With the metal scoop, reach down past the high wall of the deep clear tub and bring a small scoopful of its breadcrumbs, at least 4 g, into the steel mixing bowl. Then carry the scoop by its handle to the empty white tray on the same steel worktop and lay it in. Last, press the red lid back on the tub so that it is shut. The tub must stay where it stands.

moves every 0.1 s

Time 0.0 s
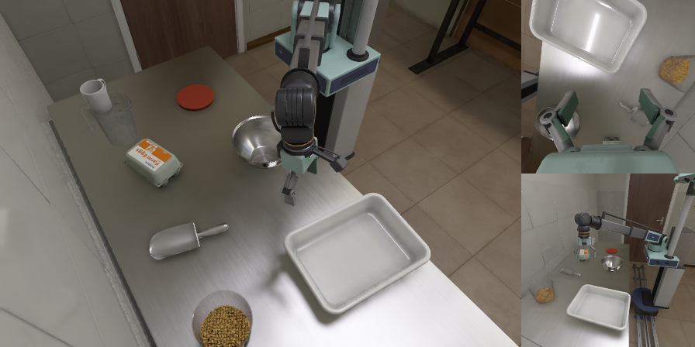C552 R519672368513599489445498416096e516623398

hold
B500503500
B500511500
B501522500
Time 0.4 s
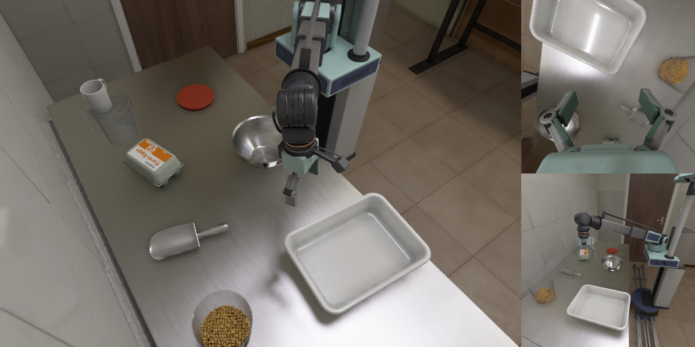C552 R520671367513599489445498416096e517623397

B501534500
B501544500
B501552500
B501559500
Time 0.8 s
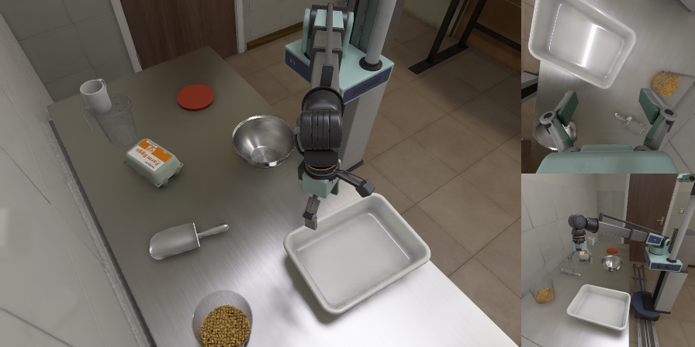C552 R530672351513599489445498416096e526623383

B501565500
B502569500
B502570500
B501569500
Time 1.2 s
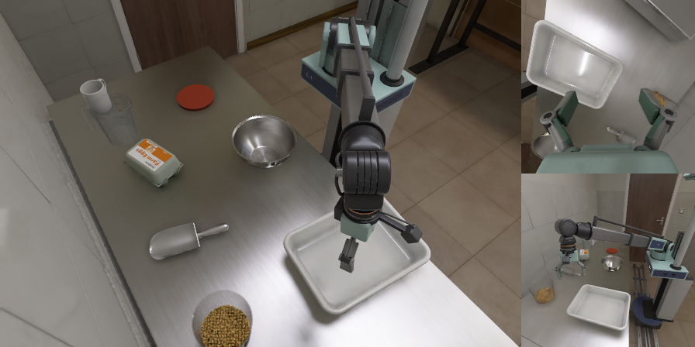C552 R546672326513599489445498416096e541623359

B501567500
B502564500
B501558500
B501550500
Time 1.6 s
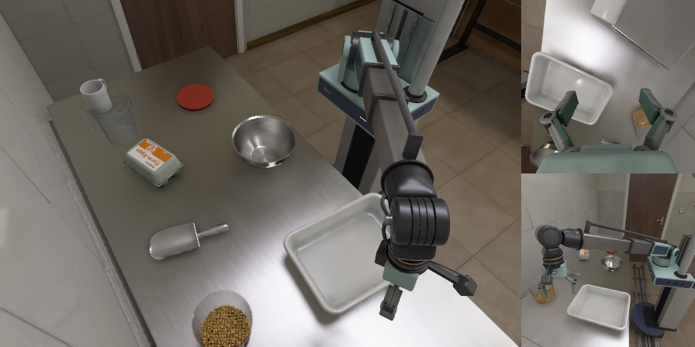C552 R560672305513599490445498416096e556623337

B501541500
B501531500
B500520500
B500509500
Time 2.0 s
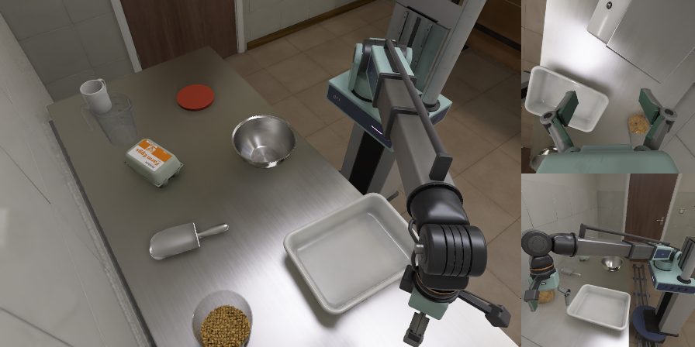C552 R567672295513599490445498416096e564623325

hold
hold
hold
hold
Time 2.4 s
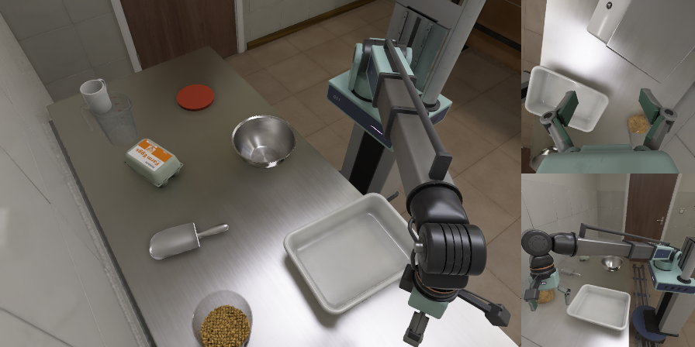C552 R567672295513599489445498416096e564623325

hold
hold
hold
R478510506496483505460
R456520512492466510460
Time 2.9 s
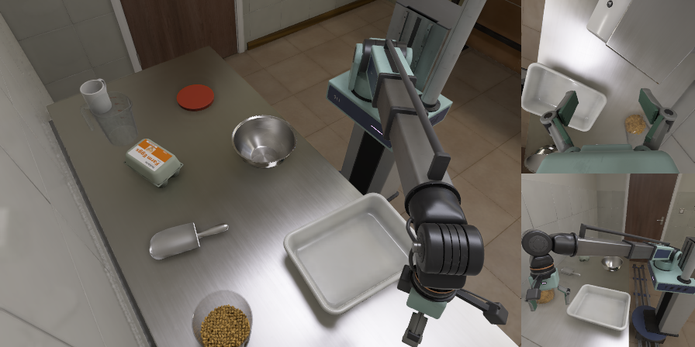C552 R564673296511599488453495412091e563624325

R437528519491453515460
R432529522491449517467
R434528525493448519500
R435527527495447520500
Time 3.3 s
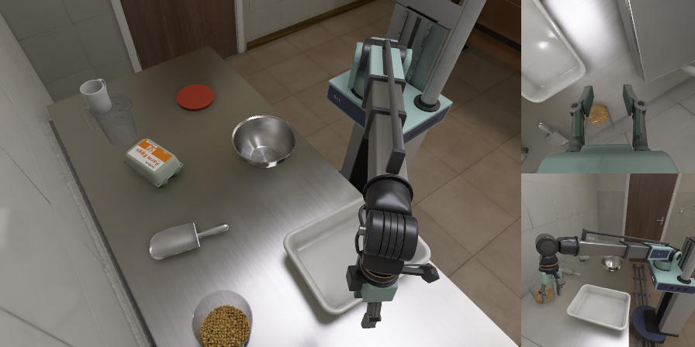C552 R542683304501598482510482402049e550632335

R435526529497447521500
R437524530499448522500
R439523531501448522500
R440523533503449523500
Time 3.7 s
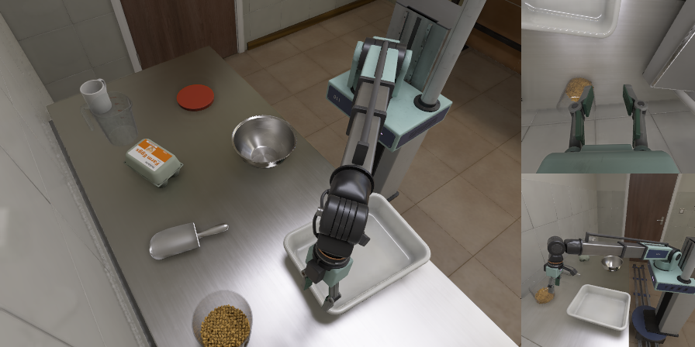C552 R521691314489597478567491426049e538641348

R442522535506449523500
R443520537508449524500
R445519538510449524500
R447519539512450524500
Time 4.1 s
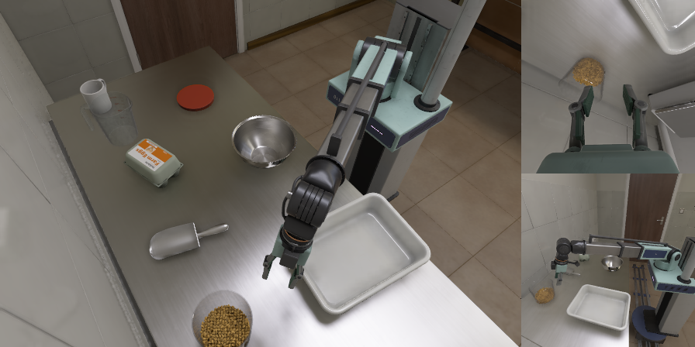C552 R502698327476594476595518476049e528648360

R449518540514451524500
R450516542515451524500
R452515543517452524500
R454514544519452524500
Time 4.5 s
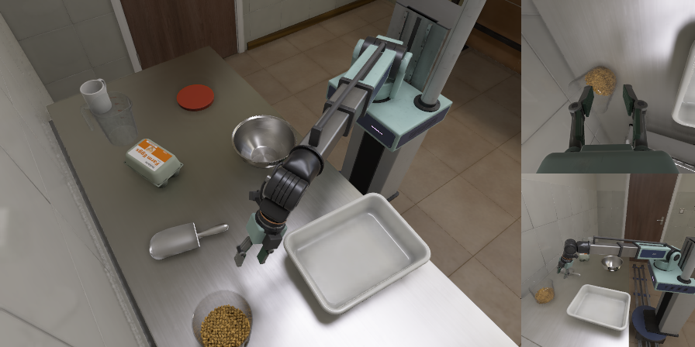C552 R486703341465590476584542533049e520655374

R456513545521453524500
R458512545523454524500
R460512546525455523500
R462512547526456523500
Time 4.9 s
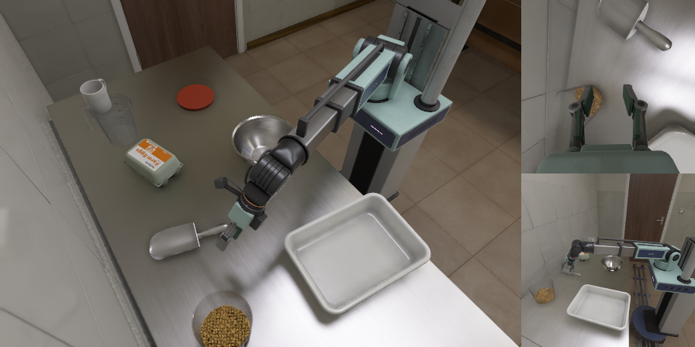C552 R472708356453586478542543580049e514662387

R464511547528456522500
R466511547529457522500
R467517546530459521500
R471527542528463519500
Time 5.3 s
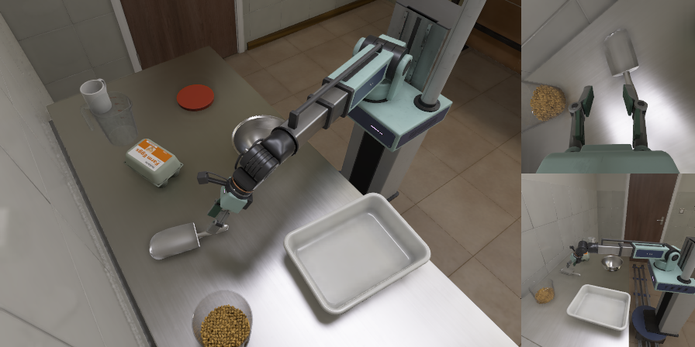C552 R461712372444580480489517598049e510668401

R477540530521474514500
R486548516513485508500
R493539505
hold
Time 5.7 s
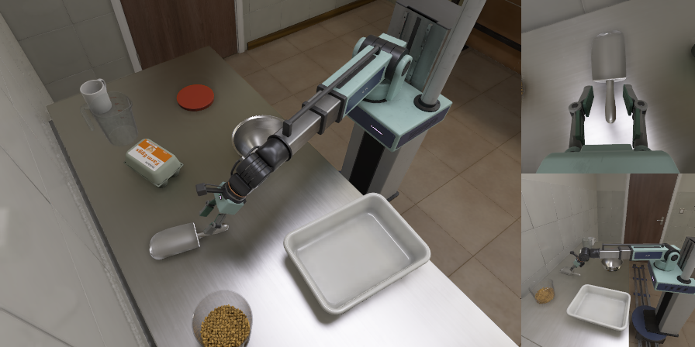C552 R456726378440578482471500596050e507681407

hold
R500501500
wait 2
R496514500
R493528499
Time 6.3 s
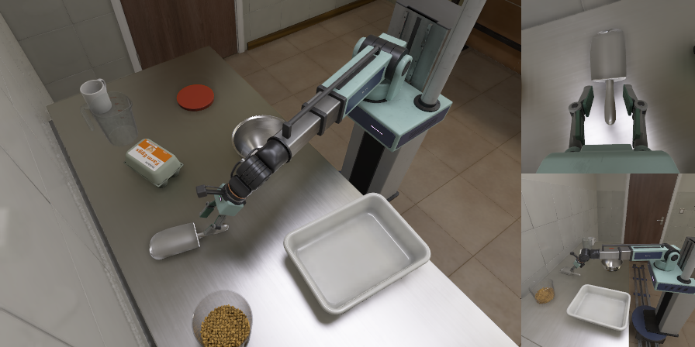C552 R456727378440578482471500596049e507683407

R490537498500499500500
R490536498
R492529499
R493522499
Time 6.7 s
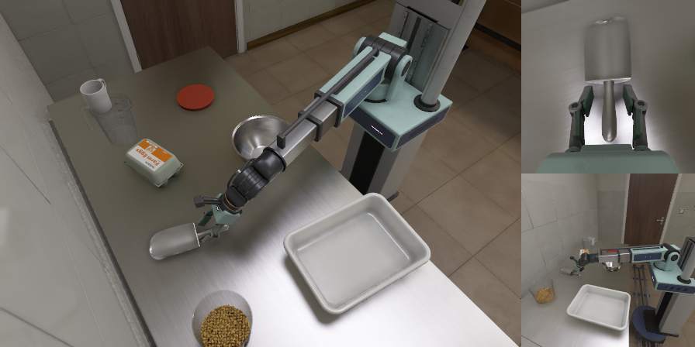C552 R453739377440578481470500595050e504693406

R496513499
hold
hold
R500500500
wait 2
R500500500500500500460
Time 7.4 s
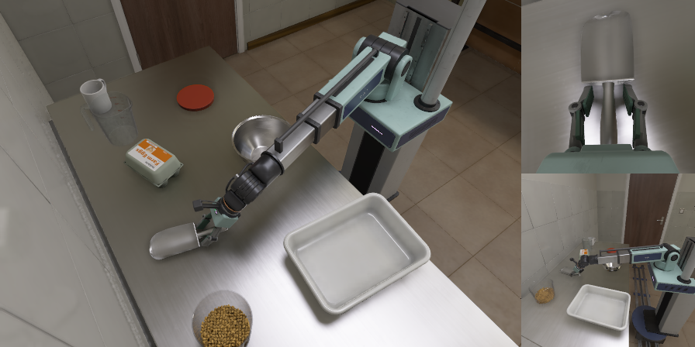C552 R452742377440578481470500595050e503696406

R500500500500500500460
R500500500500500500460
R500500500500500500460
hold
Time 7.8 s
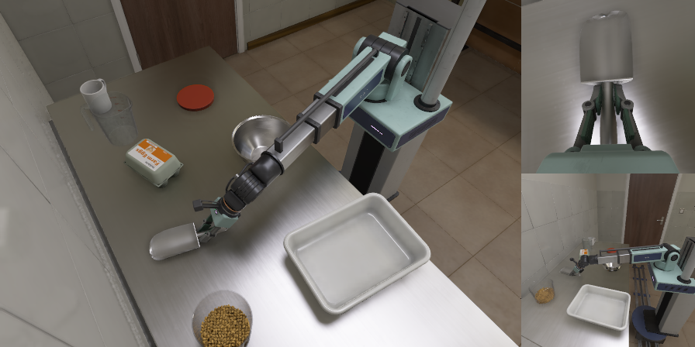C552 R452742377440578481470500595019e503696406

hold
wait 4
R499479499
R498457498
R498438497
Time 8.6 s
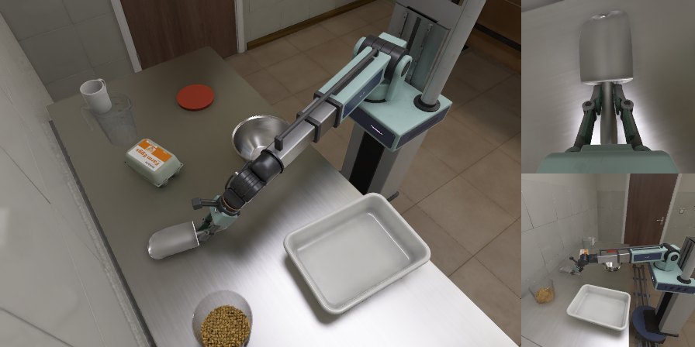C552 R452737376440578481470500595019e503691406

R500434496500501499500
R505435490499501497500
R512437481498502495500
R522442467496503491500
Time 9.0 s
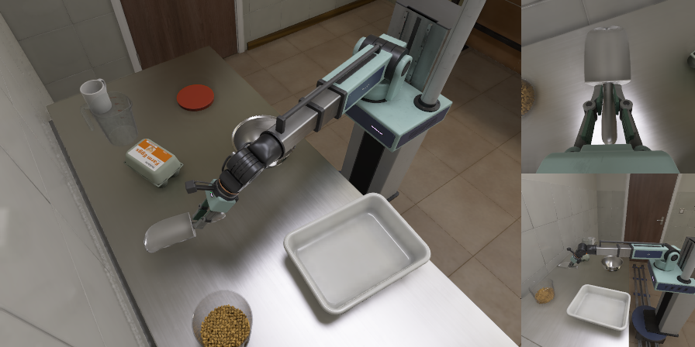C552 R453715374442579481471502596003e502672403

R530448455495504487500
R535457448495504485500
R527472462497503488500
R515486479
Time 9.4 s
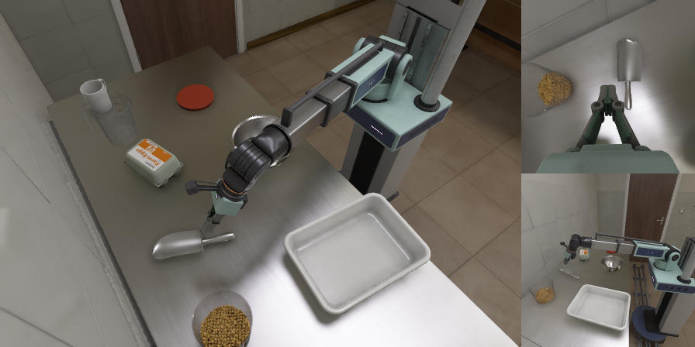C552 R463700359453586479476511597000e504656390

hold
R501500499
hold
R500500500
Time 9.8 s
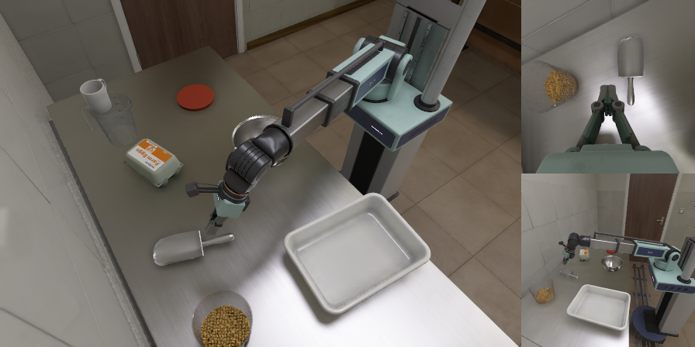C552 R464699357455587479477511597000e504654388

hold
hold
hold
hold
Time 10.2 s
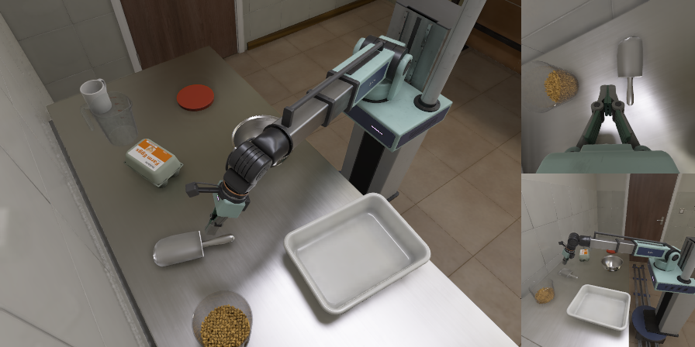C552 R464699357455587479477511597000e504654388

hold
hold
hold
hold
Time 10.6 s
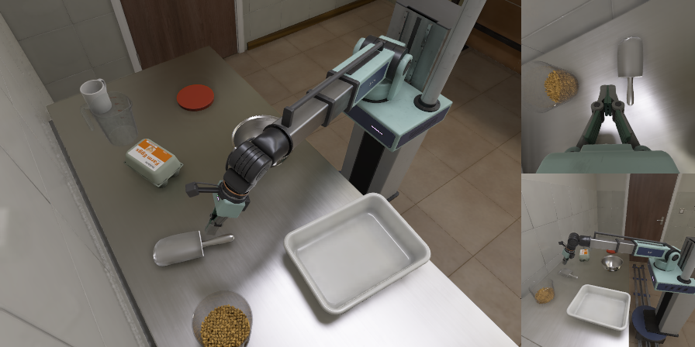C552 R464699357455587479477511597000e504654388

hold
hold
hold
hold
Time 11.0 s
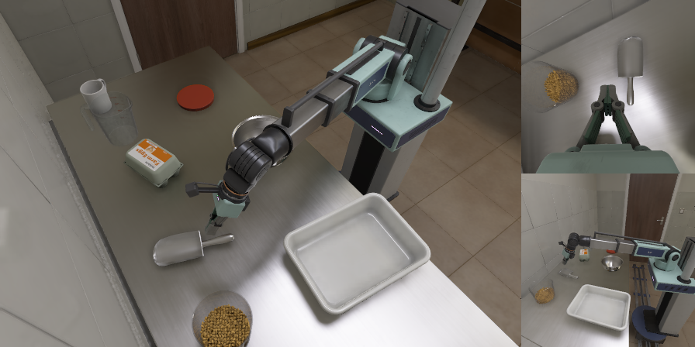C552 R464699357455587479477511597000e504654388

hold
hold
hold
R495520518503502508540
R491541534505503515540
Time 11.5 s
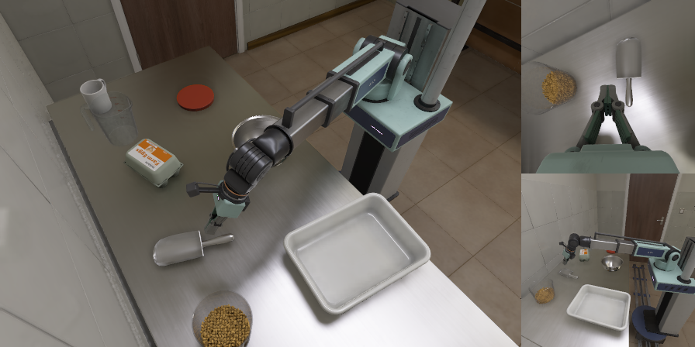C552 R463702359452585481477509597000e505655389

R489560540506503517540
R490565532505501514540
R492565518503500509539
R493564507
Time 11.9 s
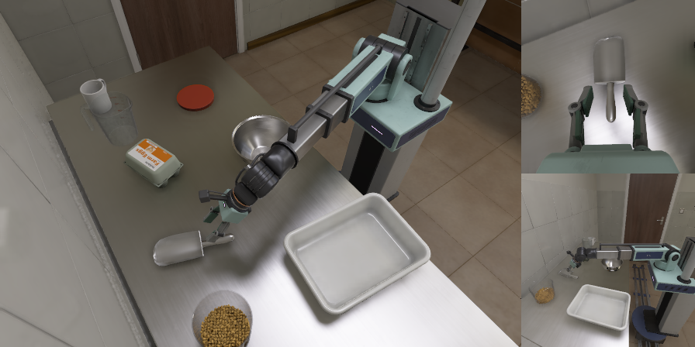C552 R460723370439578486478500598050e510677397

R493558501
R492551499
R492539499
R492528499
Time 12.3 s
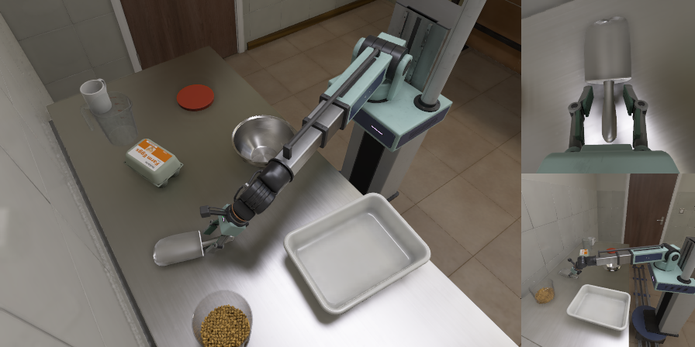C552 R457739369438577486478500598050e508693397

R495516499
R497508499
hold
hold
R500500500500500500460
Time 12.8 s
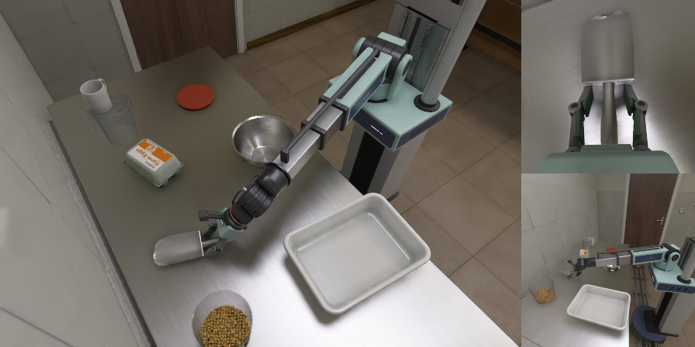C552 R456742369438577486478500598050e507696396

R500500500500500500460
R500500500500500500460
R500500500500500500463
hold
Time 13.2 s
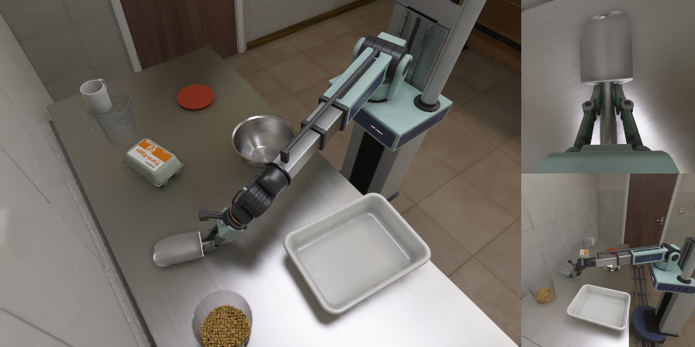C552 R456742369438577486478500598019e507696396

hold
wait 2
R499480499
R498460498
R499442498
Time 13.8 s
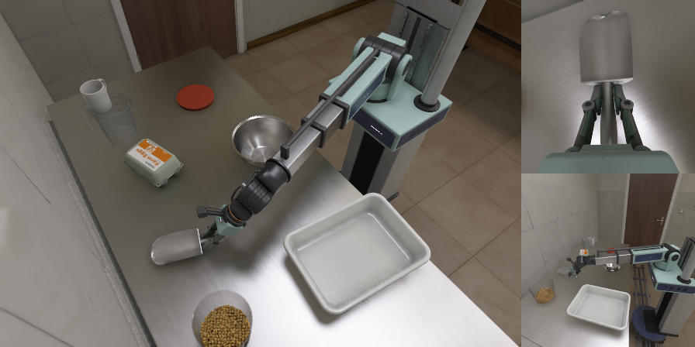C552 R456735369439578486478500598019e507692396

R501437498500501499500
R504438494499501498500
R509440487498502496500
R517443476497502492500
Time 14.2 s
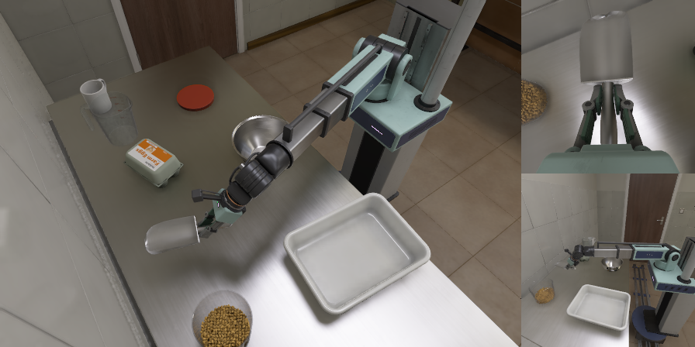C552 R457714366441579486480502598019e507674394

R526446464496503488500
R534451455495503485500
R540456449495503484500
R545462448496502483500
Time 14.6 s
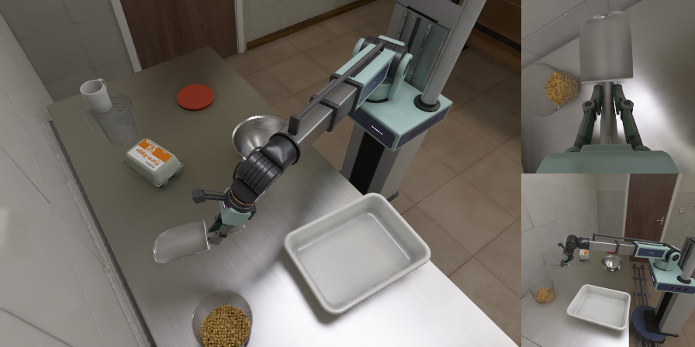C552 R468698351454587483484511598019e508655383

R549465448496501482500
R552469450497501481500
R554472451498500481500
R557475452499500481500
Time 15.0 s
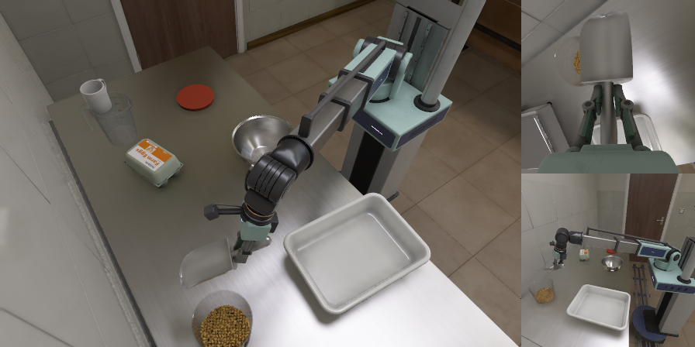C552 R485688334473594481488517598019e512642368

R559478453500499481500
R561480456501499481500
R558480460501498482500
R542486472501499487500
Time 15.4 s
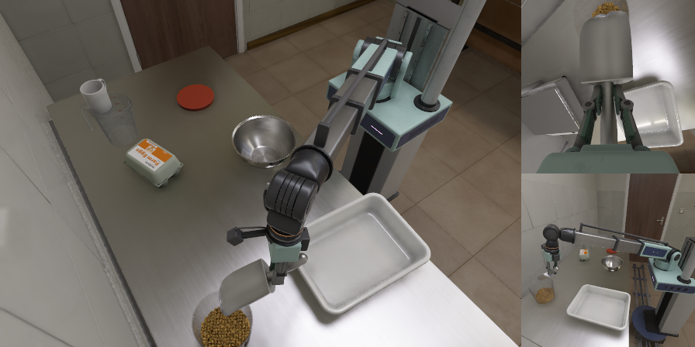C552 R505681320494598481490518598019e518633353

R523492485
hold
hold
hold
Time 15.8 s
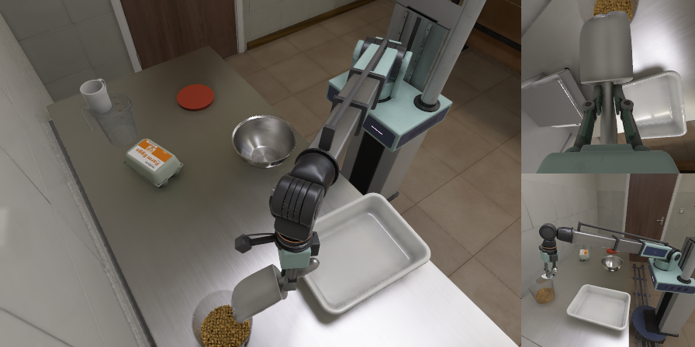C552 R508680317498598481491519598019e520631349

R485512496502500491500
R471523492505500482500
R459534489507500475500
R458538488507500473500
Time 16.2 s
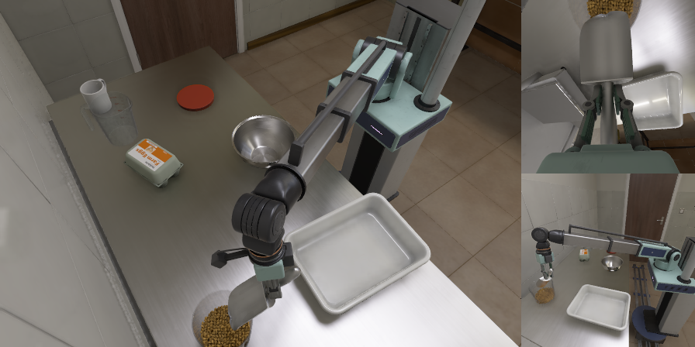C552 R499687315517598486494515599019e506636345

R463538490506500476500
R468537492505500480500
R472534493505500484500
R477531494504500488500
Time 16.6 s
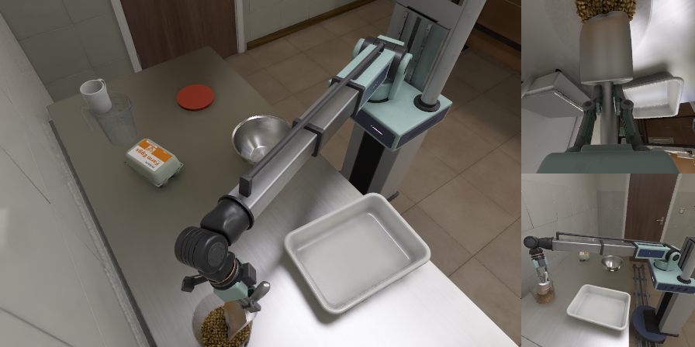C552 R489699312539591492498510599019e482650338

R483526495502500492500
R487523497
R492516498500500501500
R495511499499500505500
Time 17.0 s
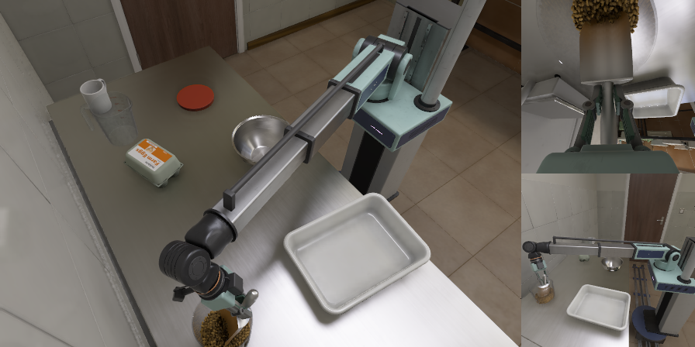C552 R484706311543590493498509600019e474658336

R498508499498500508500
R499507500497500510500
R500506500497500510500
R500506500497500510500
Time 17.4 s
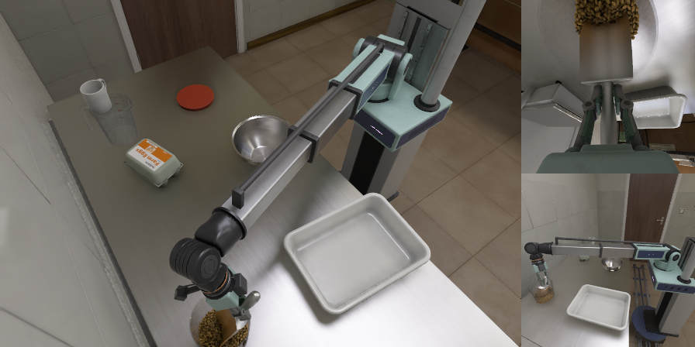C552 R484709311534594490497512599019e478658337

R501506500498500510500
R502506500498500510500
R505502501497500510500
R508497502497500511500
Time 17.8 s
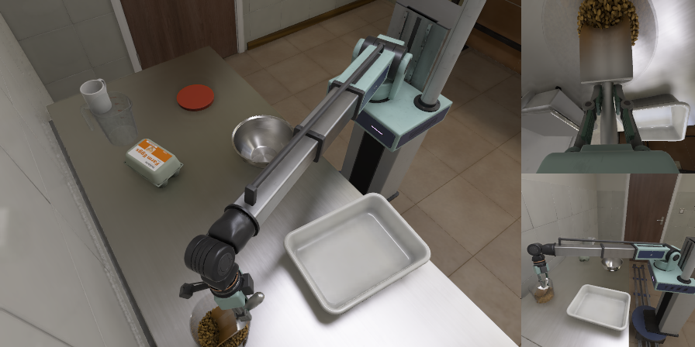C552 R485710311523597488495514599019e485658339

R510491503496500512500
R512487503496500514500
R514487504495500516500
R516488505495500519500
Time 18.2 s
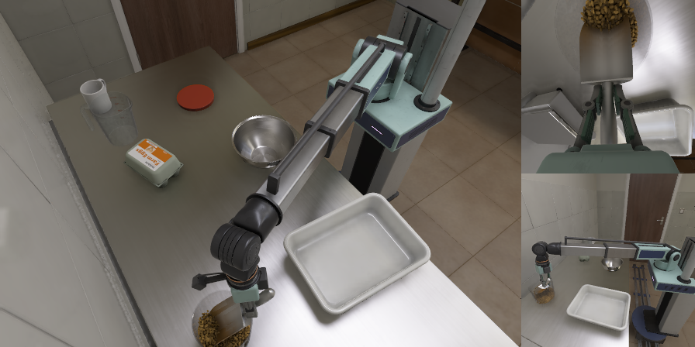C552 R489707312507598483493517598019e496655342

R518491506494500522500
R520494506493500525500
R522498506492500528500
R524502506491500531500
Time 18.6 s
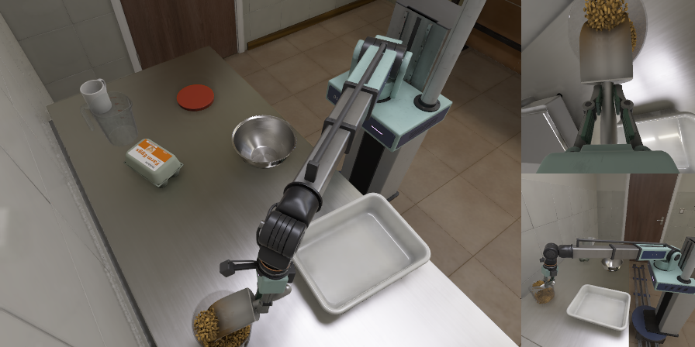C552 R495705314479595476487522597019e516654349

R526506507491500533500
R527509508491500535500
R526510508490500536500
R524510507490500535500
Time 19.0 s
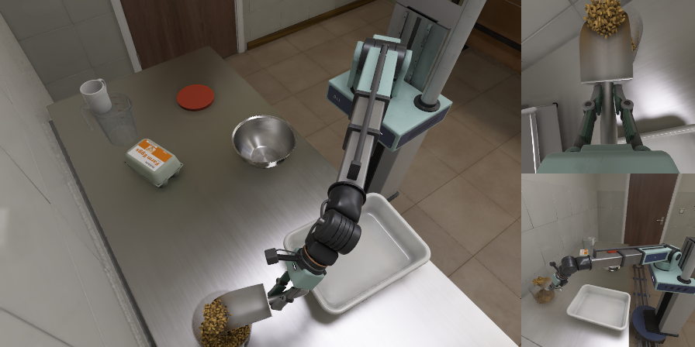C552 R504708316444576468478524595019e541665357

R521508506491499533500
R518505504492499528500
R513501503495499519500
R507500502497500510500
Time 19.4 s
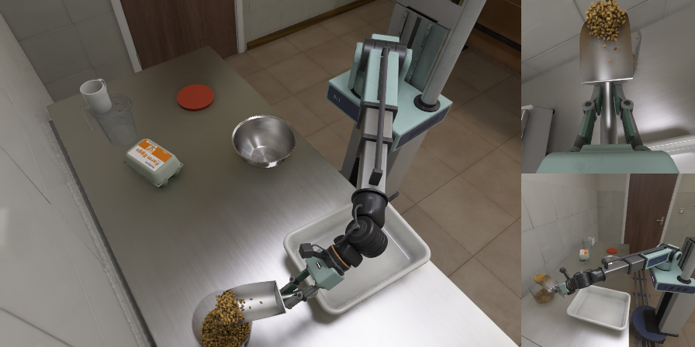C552 R510710318425553462470524592019e558679363

hold
hold
hold
hold
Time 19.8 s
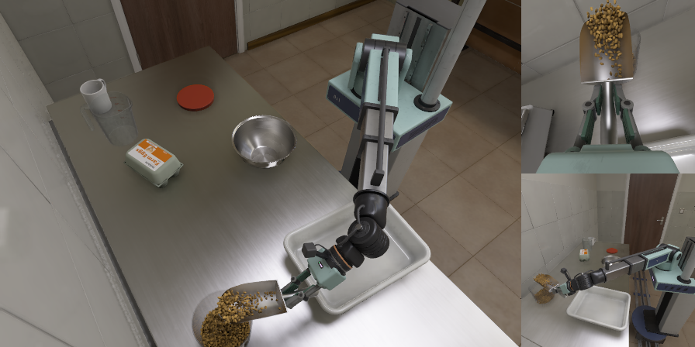C552 R510710318424552462470524592019e560681364

R498501509501503500500
R496502521501507500500
R493503539502512499500
R491504553503517499500
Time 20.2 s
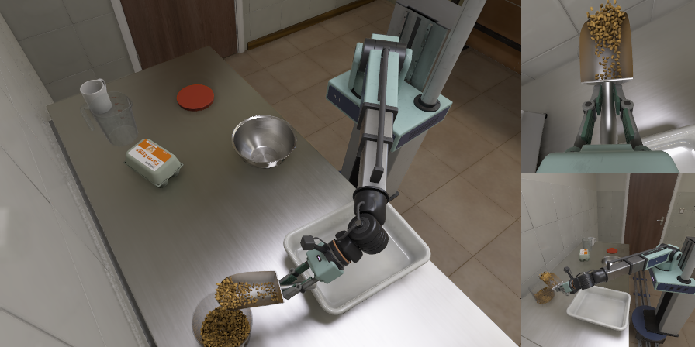C552 R509711325421553469478523595019e560681366

R491504563503520499500
R492503567503522500500
R494502568503522500500
R496500567503522500500
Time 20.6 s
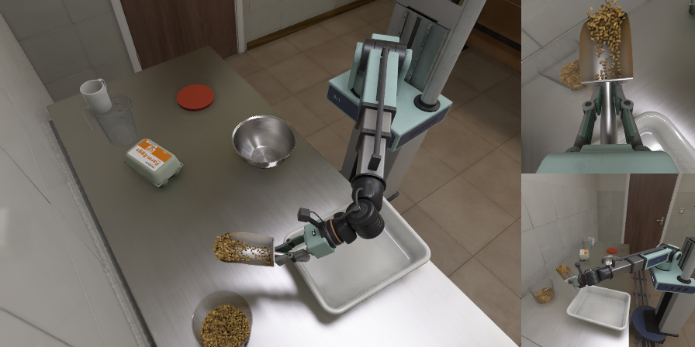C552 R506712347417554491502520598019e561681376

R498499567502522500500
R500497567501522500500
R502497567500522499500
R504497567499522499500
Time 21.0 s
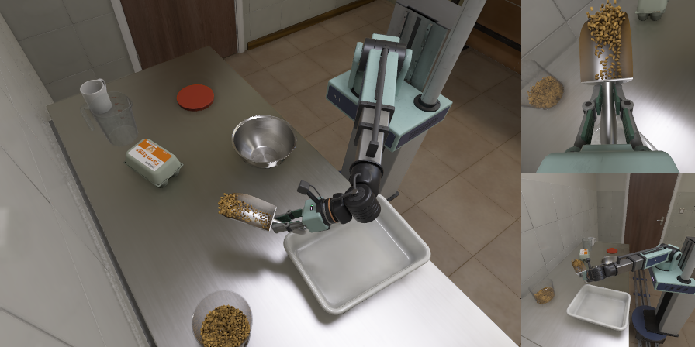C552 R507711370417555512526519595019e561680385

R506497566499523498500
R508497566499523498500
R511496565498523497500
R514496565497522496500
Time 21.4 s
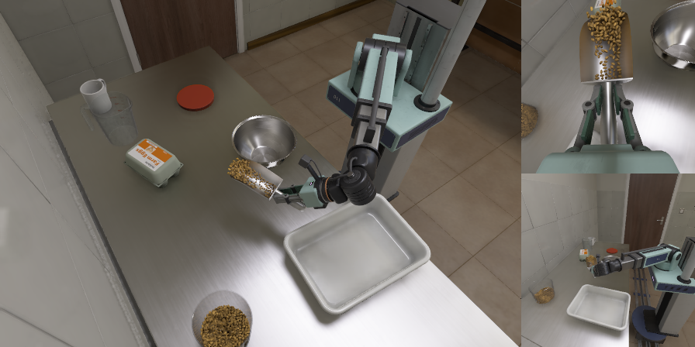C552 R510710391425558531550520584019e561678396

R516496565497522495500
R517497564497523495500
R516497562494525496500
R512496557489527498500
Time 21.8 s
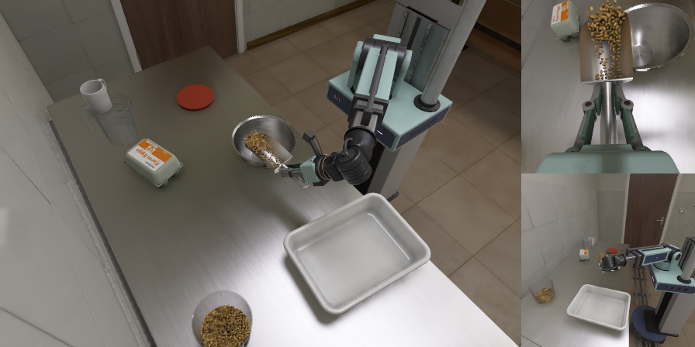C552 R516709412438564546572521567019e560675408

R502494545481529502500
R490494530474529505500
R479494515470529509500
R472493505468528512500
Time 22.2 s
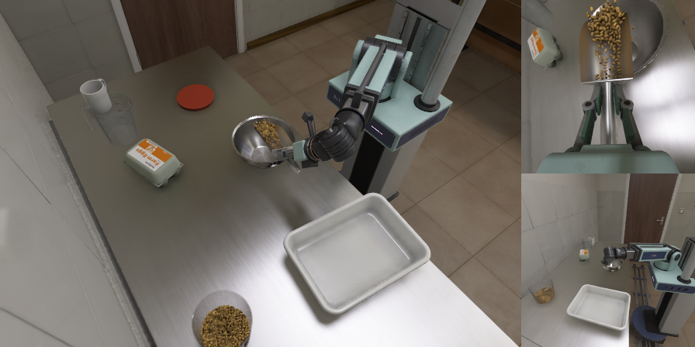C552 R513707423450574544586540531019e554669419

R470493502469528516500
R470493502471528518500
R473495506474529521500
R475497509477530524500
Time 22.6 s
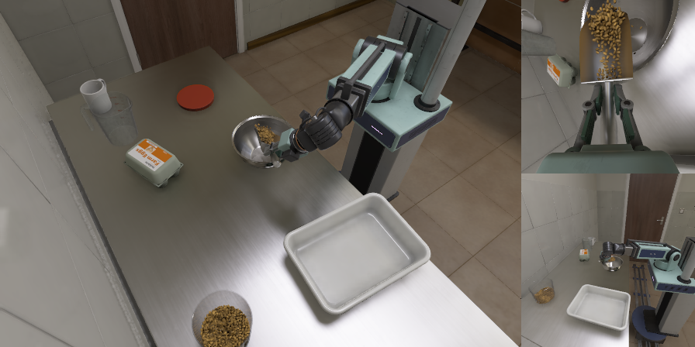C552 R503705424447576536578561486019e547666424

R479499512480531527500
R482500513483530529500
R488500513486529531500
R493501513489528533500
